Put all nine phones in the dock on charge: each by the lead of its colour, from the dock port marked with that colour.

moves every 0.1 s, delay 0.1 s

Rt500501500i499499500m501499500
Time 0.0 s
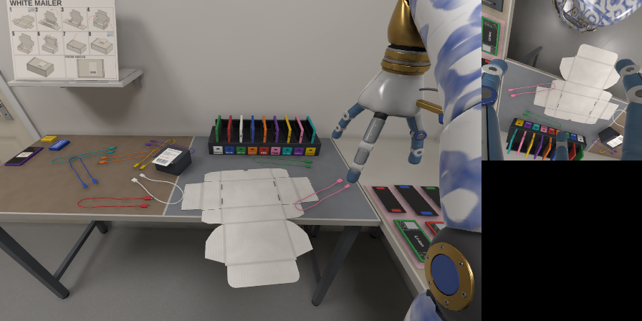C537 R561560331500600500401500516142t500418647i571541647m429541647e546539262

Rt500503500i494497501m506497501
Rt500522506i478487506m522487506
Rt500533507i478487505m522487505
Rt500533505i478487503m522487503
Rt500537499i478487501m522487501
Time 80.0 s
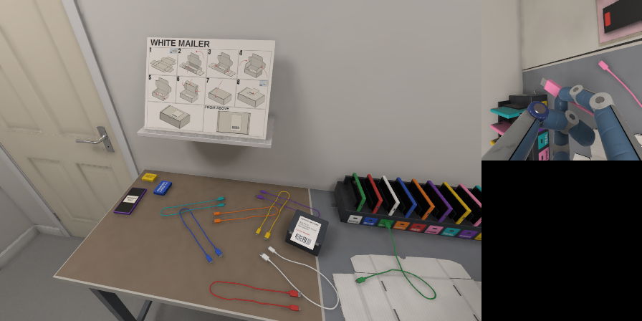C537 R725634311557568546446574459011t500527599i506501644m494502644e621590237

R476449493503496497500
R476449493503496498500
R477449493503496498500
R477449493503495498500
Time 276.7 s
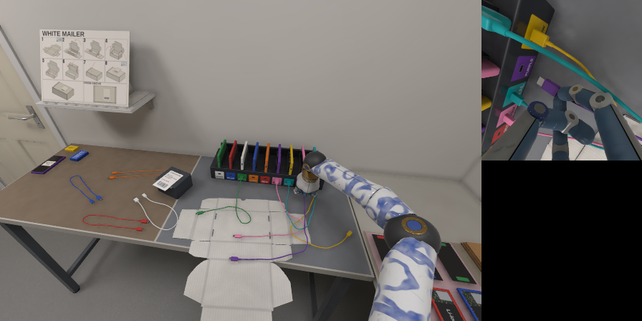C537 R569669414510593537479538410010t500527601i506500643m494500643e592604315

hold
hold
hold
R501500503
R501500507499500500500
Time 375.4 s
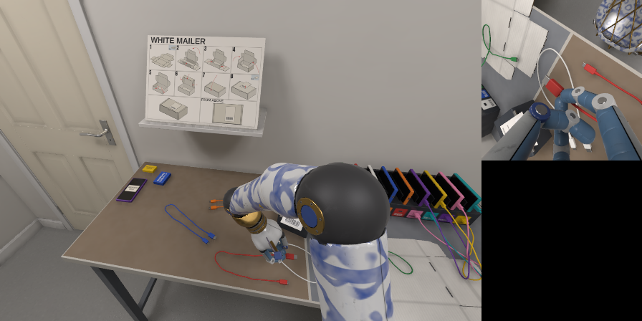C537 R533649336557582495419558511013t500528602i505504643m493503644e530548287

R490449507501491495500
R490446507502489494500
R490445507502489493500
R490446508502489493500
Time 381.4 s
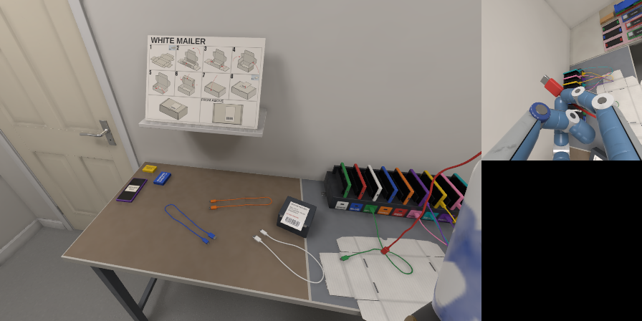C537 R610513321581548532464585462012t500528602i505504643m493503644e532538248

hold
hold
hold
hold
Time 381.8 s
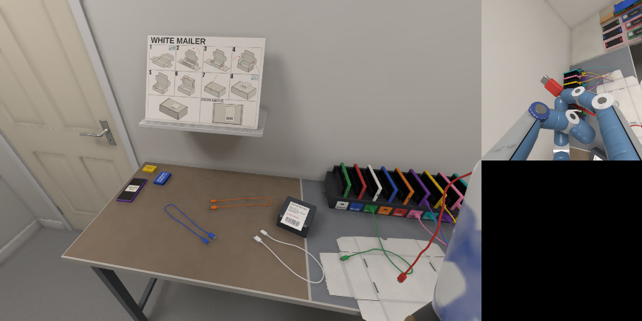C537 R610513321581548532464585462012t500528602i505504643m493503644e532538248

hold
hold
hold
hold
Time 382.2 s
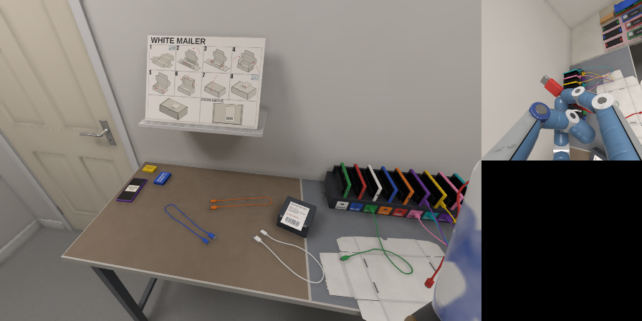C537 R610513321581548532464585462012t500528602i505504643m493503644e532538248

hold
hold
hold
hold
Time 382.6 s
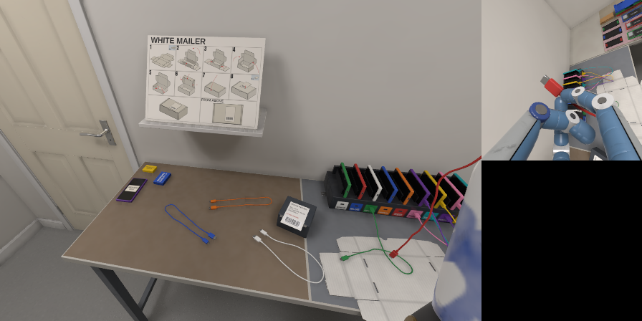C537 R610513321581548532464585462012t500528602i505504643m493503644e532538248

hold
hold
hold
hold
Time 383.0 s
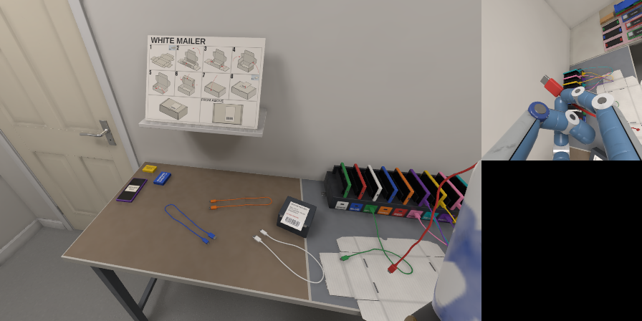C537 R610513321581548532464585462012t500528602i505504643m493503644e532538248

hold
hold
hold
hold
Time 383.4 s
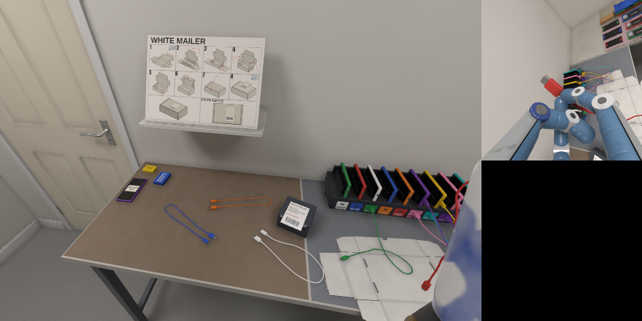C537 R610513321581548532464585462012t500528602i505504643m493503644e532538248

hold
hold
hold
hold
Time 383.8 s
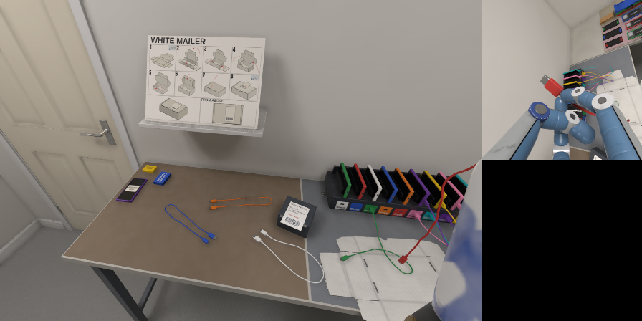C537 R610513321581548532464585462012t500528602i505504643m493503644e532538248

hold
hold
hold
hold
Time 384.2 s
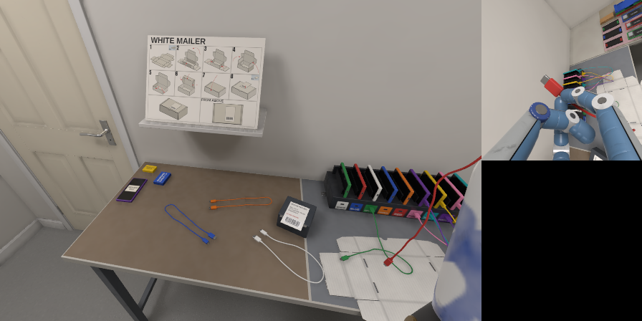C537 R610513321581548532464585462012t500528602i505504643m493503644e532538248

hold
hold
hold
hold
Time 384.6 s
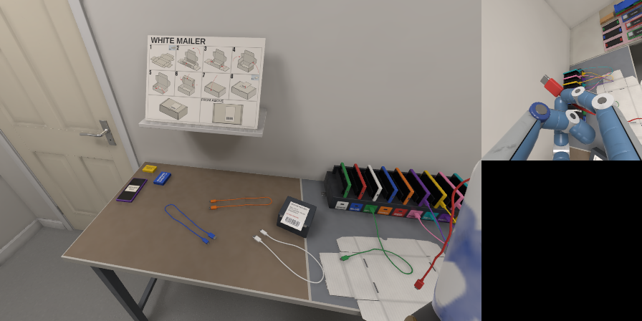C537 R610513321581548532464585462012t500528602i505504643m493503644e532538248

hold
hold
hold
hold
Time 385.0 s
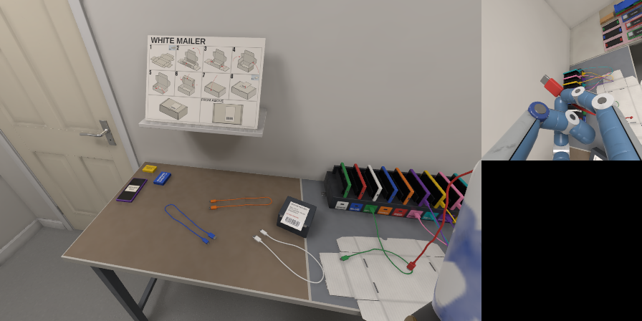C537 R610513321581548532464585462012t500528602i505504643m493503644e532538248

hold
hold
hold
hold
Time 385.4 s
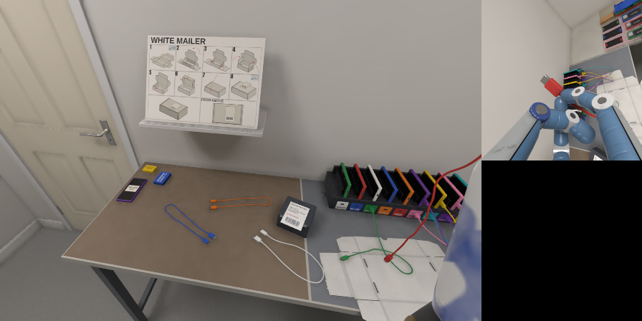C537 R610513321581548532464585462012t500528602i505504643m493503644e532538248

hold
hold
hold
hold
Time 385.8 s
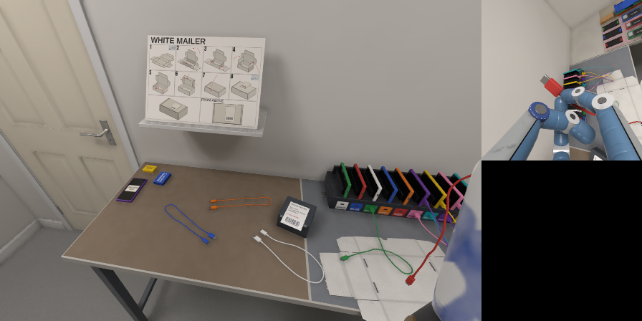C537 R610513321581548532464585462012t500528602i505504643m493503644e532538248

hold
hold
hold
hold
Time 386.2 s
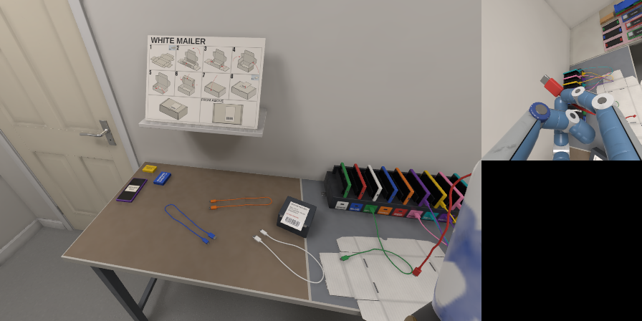C537 R610513321581548532464585462012t500528602i505504643m493503644e532538248

hold
hold
hold
hold
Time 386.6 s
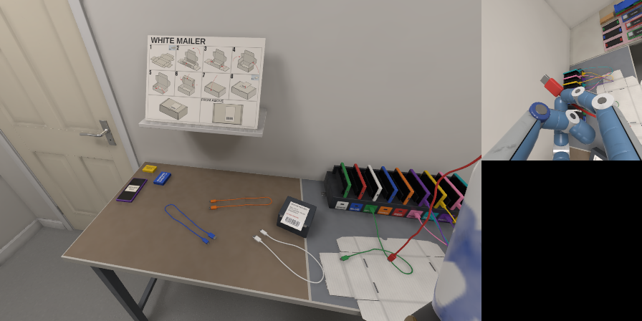C537 R610513321581548532464585462012t500528602i505504643m493503644e532538248

hold
hold
hold
hold
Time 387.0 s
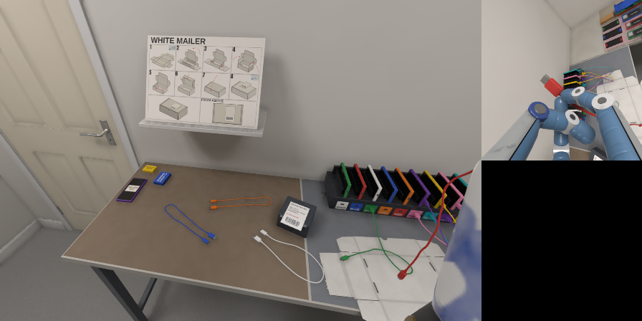C537 R610513321581548532464585462012t500528602i505504643m493503644e532538248

R500490498
R499480495
R500477494
R500479495
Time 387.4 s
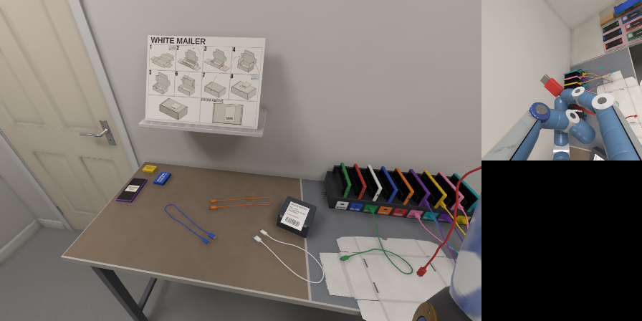C537 R610506319581549532464585462012t500528602i505504643m493503644e537538251

R500487497
R500495499
hold
hold
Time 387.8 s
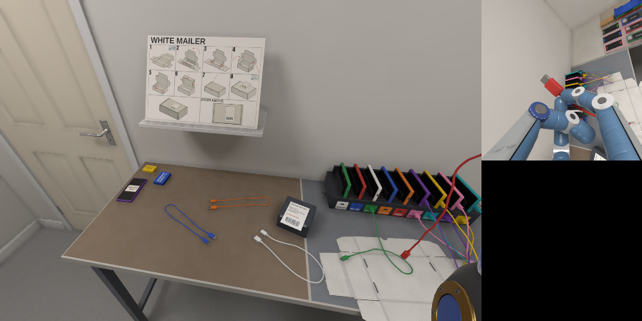C537 R610503318581549532464585462012t500528602i505504643m493503644e541538253

hold
hold
hold
hold
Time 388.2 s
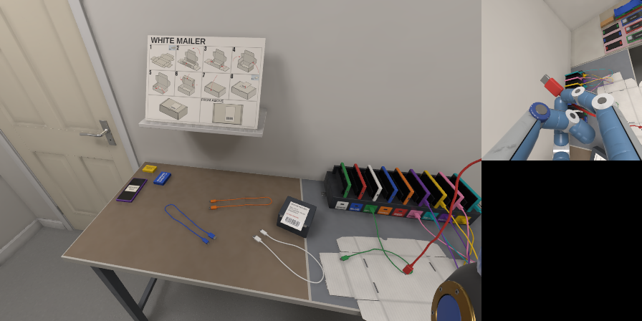C537 R610503318581548532464585462012t500528602i505504643m493503644e541538253

hold
hold
hold
hold
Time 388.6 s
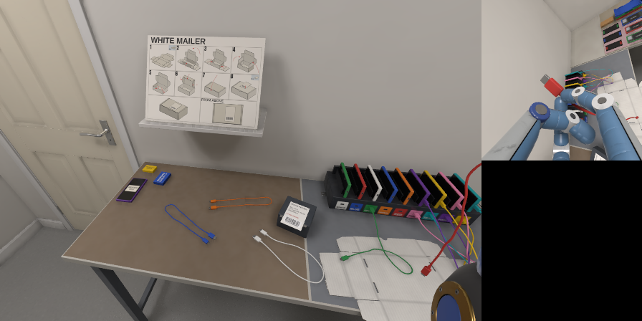C537 R610503318581548532464585462012t500528602i505504643m493503644e541538253

hold
hold
hold
hold
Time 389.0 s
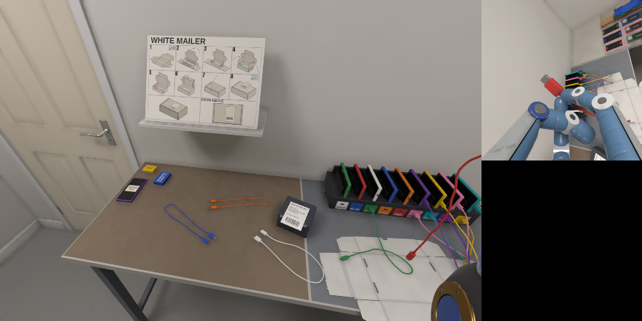C537 R610503318581548532464585462012t500528602i505504643m493503644e541538253

hold
hold
R505502500500499500500
R511504500501498500500
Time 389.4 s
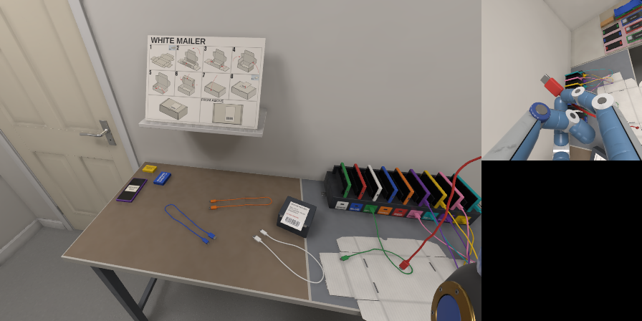C537 R610503318581548533465585462012t500528602i505504643m493503644e541538253

R520508500502497500500
R527511499502496501500
R533514499502495501500
R535514499503495501500
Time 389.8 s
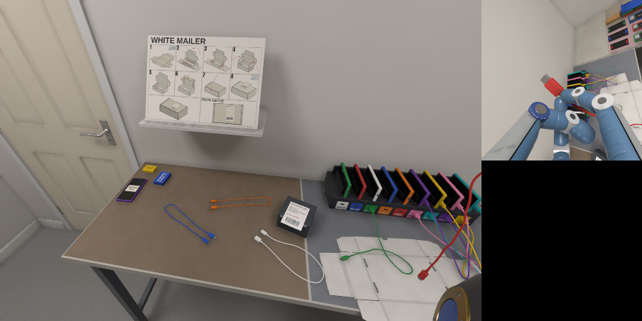C537 R621508319579548538466586462012t500528602i505504643m493503644e539538250

R532513499503495500500
R529512499502496500500
R527511499502496501500
R527511499502497501500
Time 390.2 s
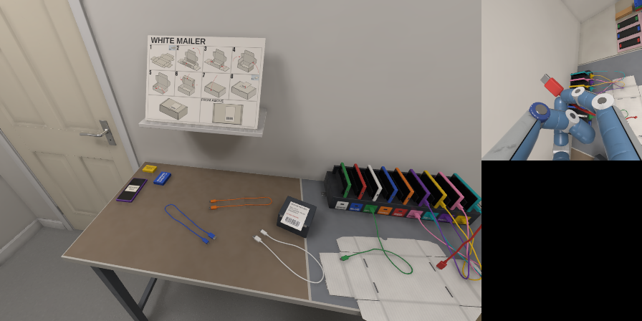C537 R634513319575548545467587463012t500528602i505504643m493503644e544537247

R527512499502497500500
R526512499502497500500
R527511499502496500500
R531513499502496501500
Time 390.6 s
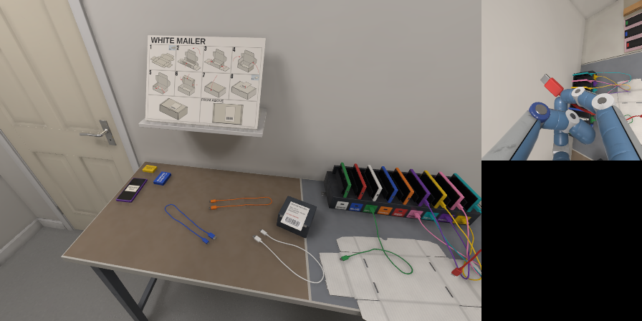C537 R647518319572547552469588464012t500528602i505504643m493503644e552538243

R535515499502496501500
R538516500503495501500e539509485
R541517499503494501500e550514480
R544519499503494501500e555520482
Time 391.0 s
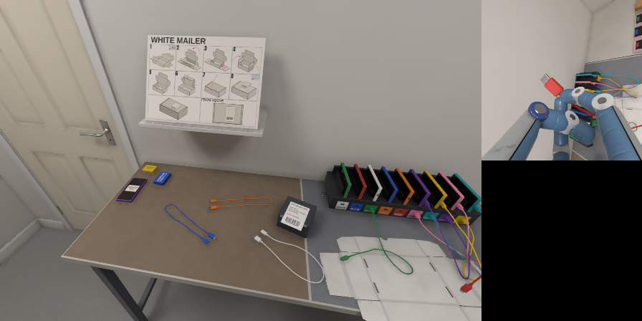C537 R661524319567546558470589464012t500528602i505504643m493503644e568542238

R543519500503494500500e555524487
R541518501503494500500e553528492
R541518500503494501500e549529498
R539520498503495501500e539526501
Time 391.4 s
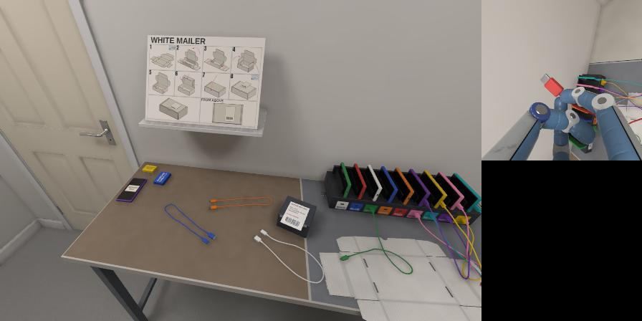C537 R678533319560544566472590465012t500528602i505504643m493503644e591553235

R535522496503496500500
R526524492502498500500
R519528489
R508529488
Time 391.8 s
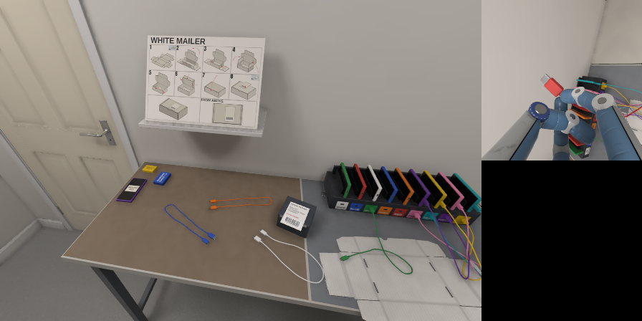C537 R690543316557543570473590467012t500528602i505504643m493503644e600561232

R499528488
R490525489499500502500
R483521492498500502500
R477516495497499503500e482492483
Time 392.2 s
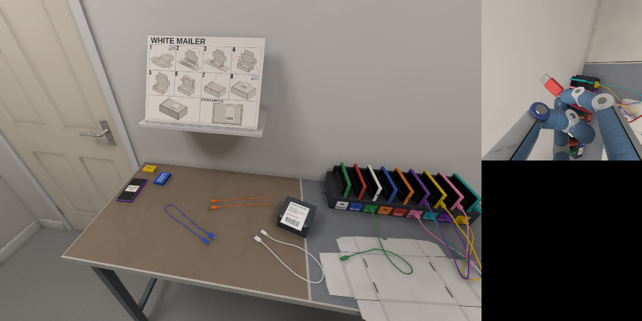C537 R686556312557545569472589465012t500528602i505504643m493503644e596562220

R474513497496499503500e481491487
R471513497496499503500e482493488
R469514497495498504500e482494488
R465515497494497505500e481493489
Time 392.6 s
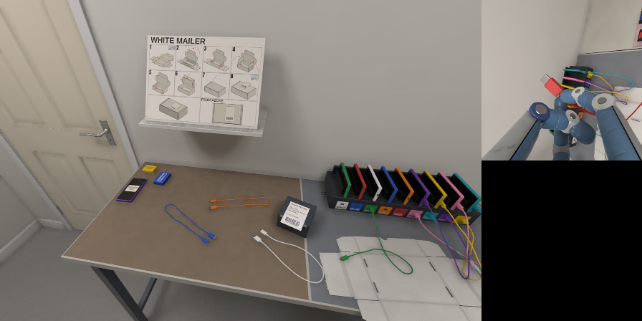C537 R673561310554552567468586459012t500528602i505504643m493503644e588558214

R462516497493497506500
R459518496492497507500
R456519496491497507500
R456520497491497507500
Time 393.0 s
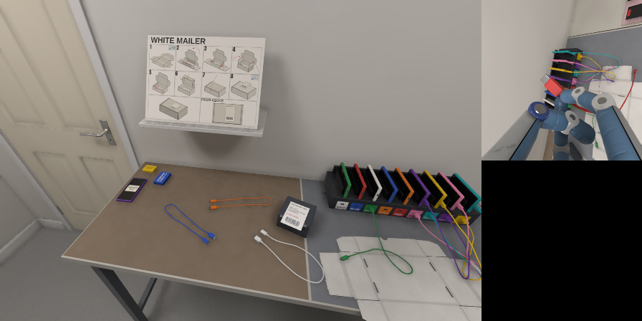C537 R658569309547562563463579450012t500528602i505504643m493503644e579555210

R457521497490497508500
R465526498490495507500
R474531501491492506500
R487539503492490505500
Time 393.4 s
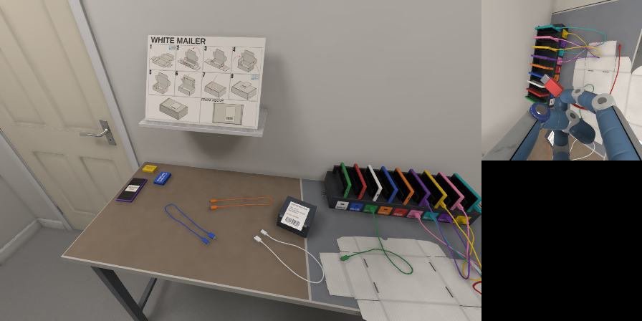C537 R642580308537574556461568438012t500528602i505504643m493503644e575555207

R497546505492488505500
R504551507492486504500
R507552508492486503500
R508553508492486503500e530514510
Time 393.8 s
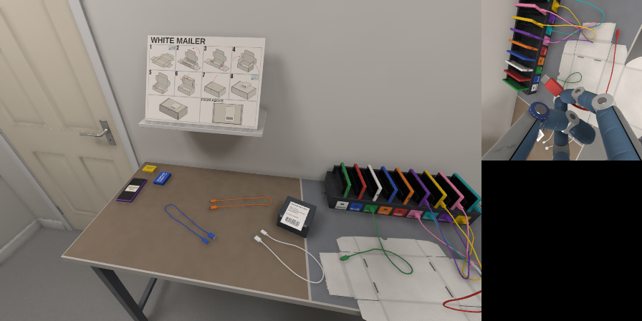C537 R642602310522582553471557424012t500528602i505504643m493503644e586561208

R508552509492486503500
R508548513493488503500
R509546518494490502500
R509539524496493501500
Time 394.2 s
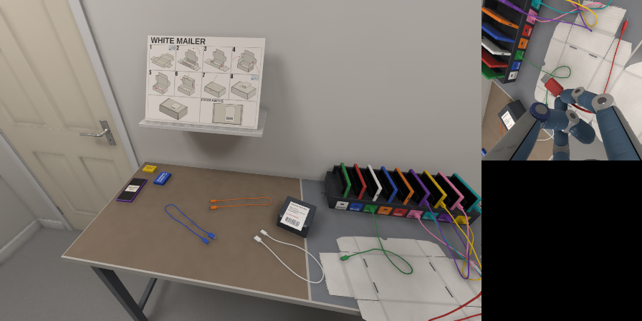C537 R645623316509588547484548414012t500528602i505504643m493503644e600568215

R510534531497495500500
R510530536498497500500
R511528538498498500500
R511527539498499499500
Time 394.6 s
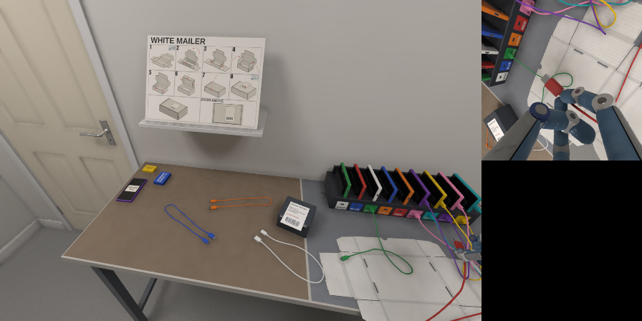C537 R650638330505590544489544411012t500528602i505504643m493503644e612575229

R511527539498499499500
R511526539499499499500
R511527539499499499500e513518541
R511526539499499500500e510519542
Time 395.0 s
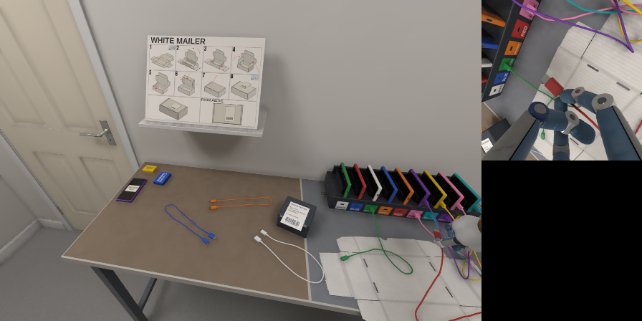C537 R654650347504591541491541409012t500528602i505504643m493503644e619583247

R511526539499499500500e507519543
R510525537499499499500e505521541
R509522533e502520535
R508518528500500499500
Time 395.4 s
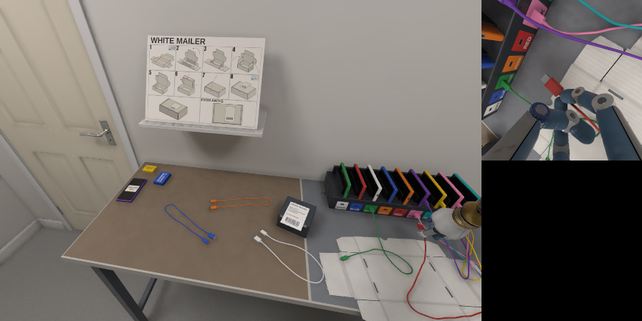C537 R658661362502592539493539408012t500528602i505504643m493503644e621593265

R506515524
R504513519
R504511516
R503507511
